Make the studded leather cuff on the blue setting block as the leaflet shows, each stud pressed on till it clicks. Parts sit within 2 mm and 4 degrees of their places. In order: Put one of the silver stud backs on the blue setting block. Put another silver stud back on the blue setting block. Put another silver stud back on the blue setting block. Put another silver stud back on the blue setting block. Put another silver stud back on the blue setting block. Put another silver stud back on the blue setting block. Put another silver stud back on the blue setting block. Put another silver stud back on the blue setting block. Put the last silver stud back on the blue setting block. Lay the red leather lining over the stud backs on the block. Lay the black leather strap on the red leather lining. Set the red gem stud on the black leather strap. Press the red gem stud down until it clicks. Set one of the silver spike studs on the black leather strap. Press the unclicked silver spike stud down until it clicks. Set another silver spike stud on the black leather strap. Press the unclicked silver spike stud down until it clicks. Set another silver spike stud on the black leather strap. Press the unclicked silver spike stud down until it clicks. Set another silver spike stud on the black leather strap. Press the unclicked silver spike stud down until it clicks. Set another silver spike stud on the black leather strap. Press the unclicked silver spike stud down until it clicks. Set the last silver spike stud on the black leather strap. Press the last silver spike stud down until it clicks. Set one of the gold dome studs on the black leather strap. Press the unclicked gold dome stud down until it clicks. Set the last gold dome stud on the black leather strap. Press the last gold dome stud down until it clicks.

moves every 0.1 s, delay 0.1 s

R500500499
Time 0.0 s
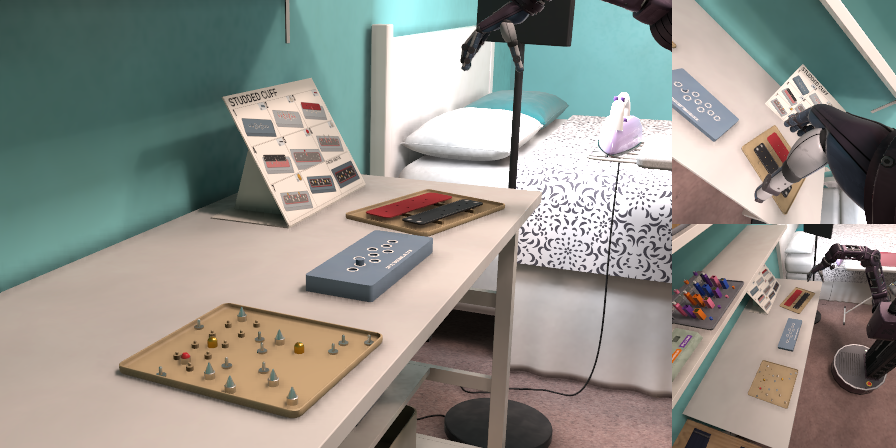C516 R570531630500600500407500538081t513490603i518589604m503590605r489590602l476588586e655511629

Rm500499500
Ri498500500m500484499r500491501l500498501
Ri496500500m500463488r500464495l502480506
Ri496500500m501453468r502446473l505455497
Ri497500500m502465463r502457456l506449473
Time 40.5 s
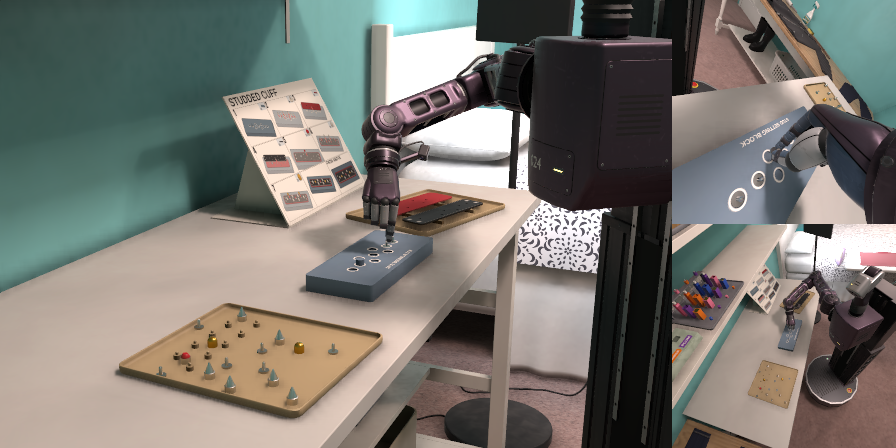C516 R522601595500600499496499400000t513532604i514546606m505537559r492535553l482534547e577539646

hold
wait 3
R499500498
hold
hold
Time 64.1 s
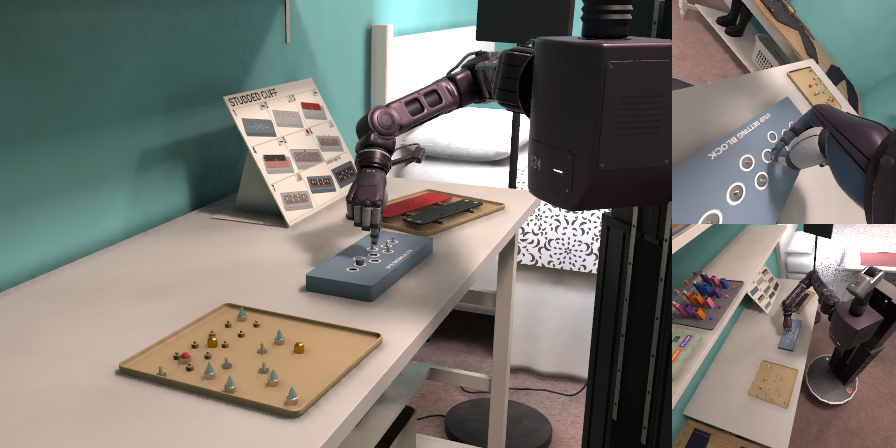C516 R515601591500600500479500402000t513532605i514545605m506537559r491534553l482533548e572538647

hold
hold
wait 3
R500503499
R500506499501500500500
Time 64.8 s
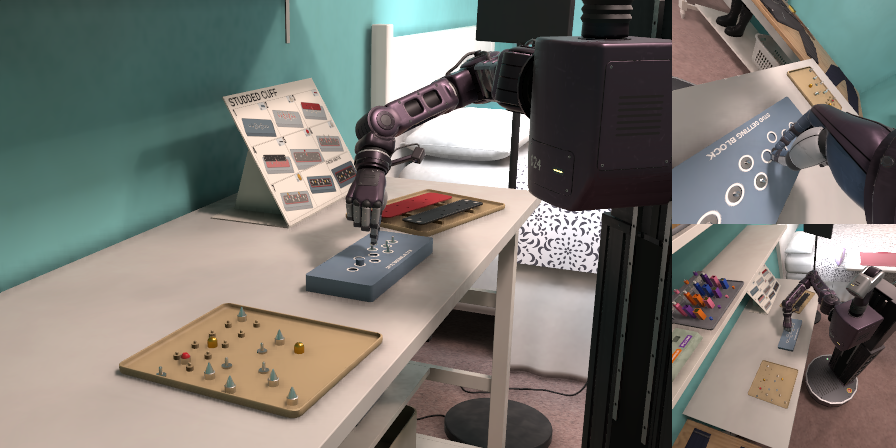C516 R515601590500600500479500402000t513532605i514545605m506537559r491534553l482533548e571538647

R500508499
R500509499
R500508499e499502500
R500506499e499505499
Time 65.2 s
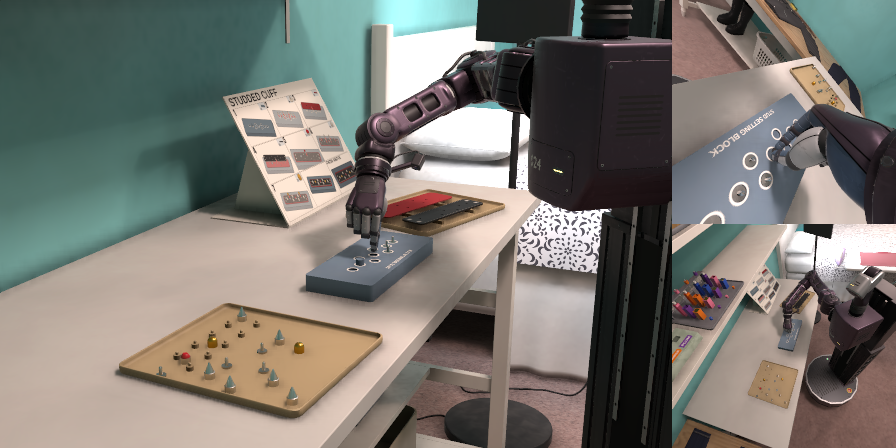C516 R515605590500600501479501402000t513532605i514545605m506537559r491534553l482533548e569538646

R500503499e500502500
R500501499
hold
hold
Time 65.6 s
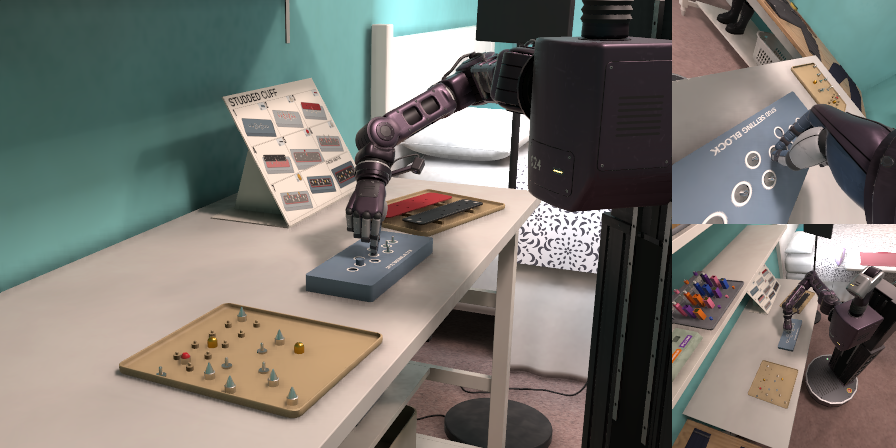C516 R515606590500600501479500402000t513532605i514545605m506537559r491534553l482533548e569538646

Ri500498500
Rt500501500i500499500
Rt500499500i500501500
Rt500496500i500503499
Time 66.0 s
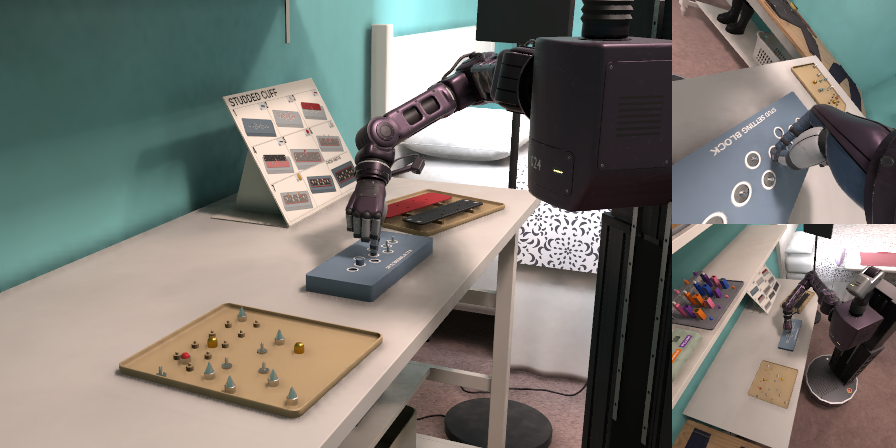C516 R515606590500600501479500402000t513532605i514546606m506537559r491534553l482533548e569538646

Rt500494500i500505500
Rt500493500i499507500m500500502r500500501l500500501
Rt500495500r500500502
Rt500498500
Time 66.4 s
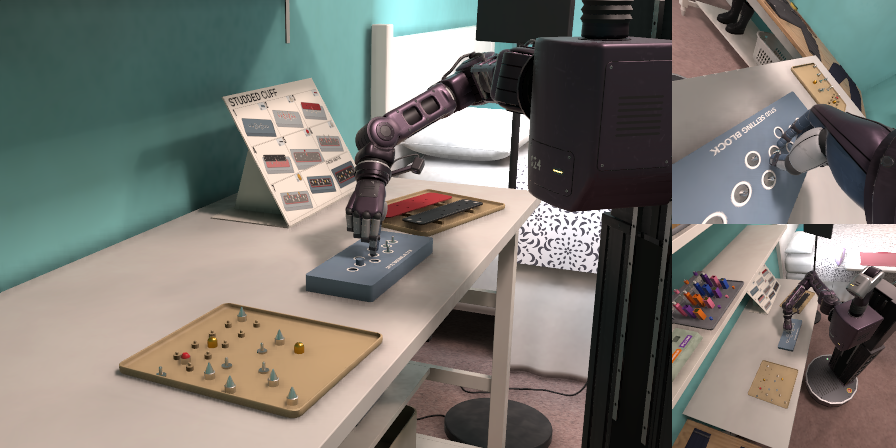C516 R515606590500600501479500402006t513525605i513552606m506537560r491534553l482533548e569538646

Rm500500501l501500501
Rm500500501r500500501l501500501
hold
Rm500500501l500500501
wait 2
R500495499
R499490497
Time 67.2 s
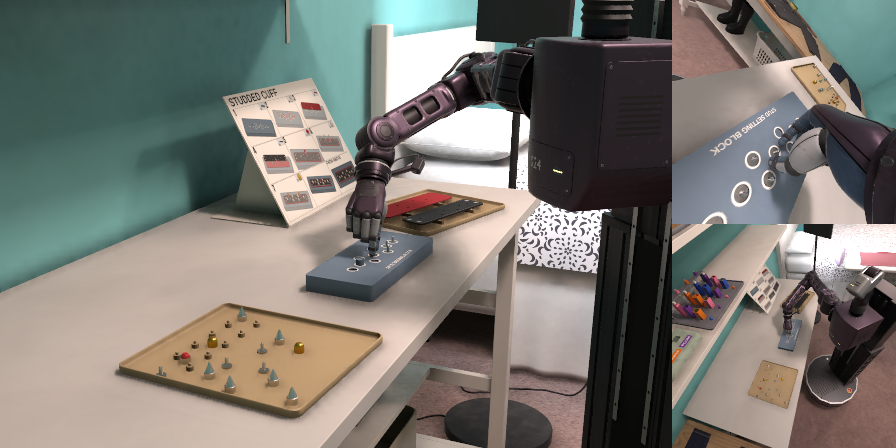C516 R515606590500600501479500402008t513524605i513554606m506537562r491534555l482533550e569538646

R495488488
R490489477
R483492464
R479495456t500501500
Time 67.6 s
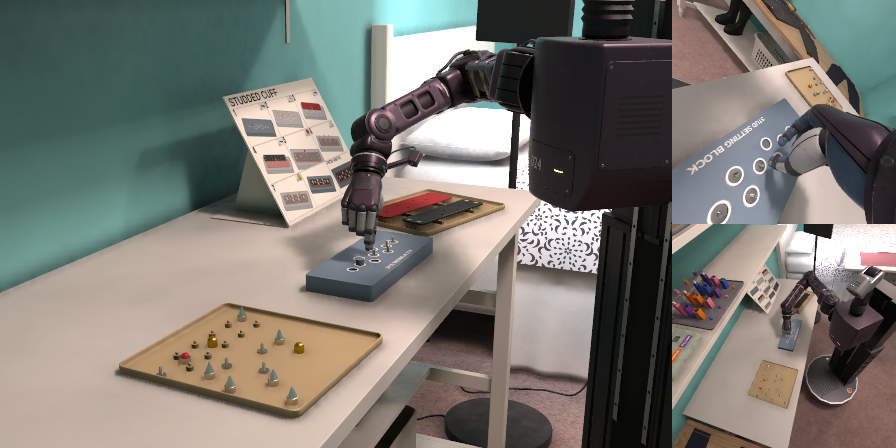C516 R512601584500600501479501402008t513524605i513554606m506537562r491534555l482533550e566537646

R477498451
R477500449i500499500
R477500448
R477499449
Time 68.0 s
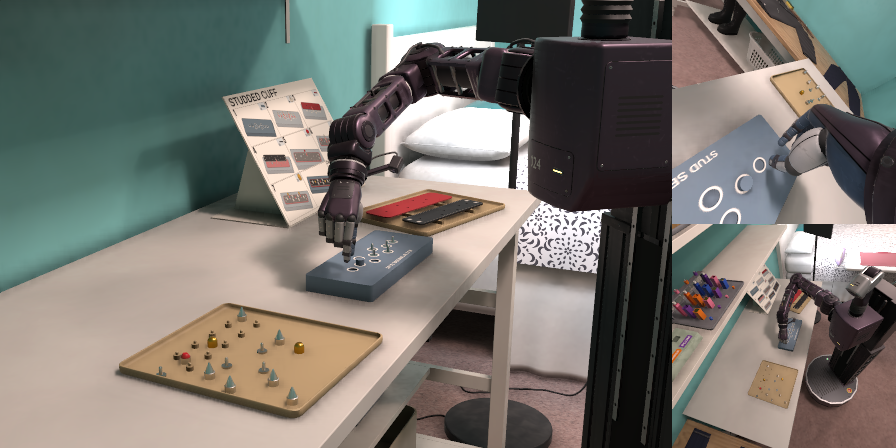C516 R501600562500600501479501402007t513525605i513553606m506537562r491534555l482533550e536533637

R477499449
R477500449
R477500449
R477500449t500501500
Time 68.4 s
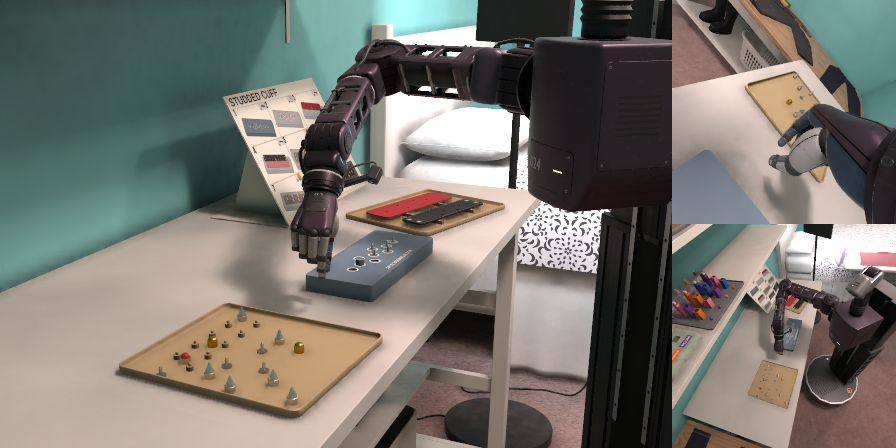C516 R491600541501600501479501402007t513525605i513553606m506537562r491534555l482533550e516531621

R477499450499500501500e467499454
R477499450i500499500e471497453
R477500450
R477501450
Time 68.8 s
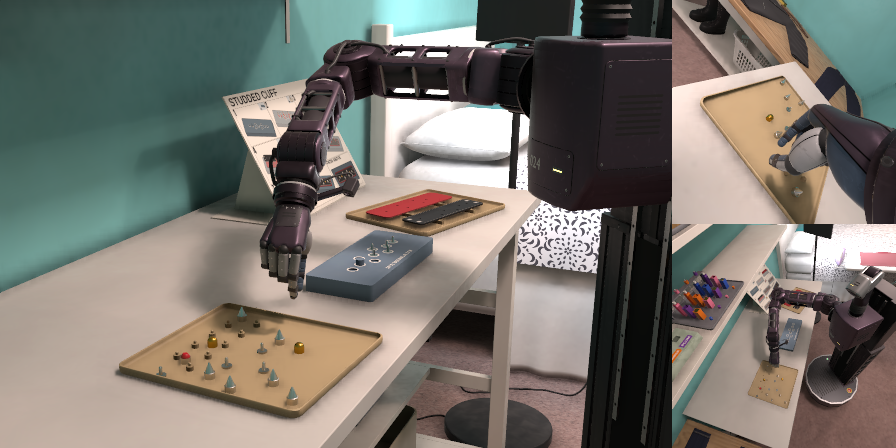C516 R483600523500600500479500402006t513526605i513553606m506537562r491534555l482533550e506531607

R479504454
R482508461
R488511474
R494512487
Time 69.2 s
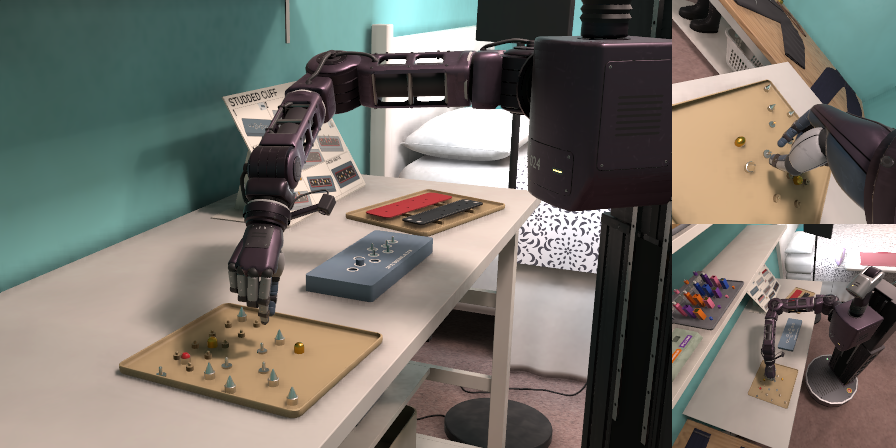C516 R474603504501600500479500402006t513526605i513552606m506537562r491534555l482533550e498535586

R497507496
hold
hold
hold
hold
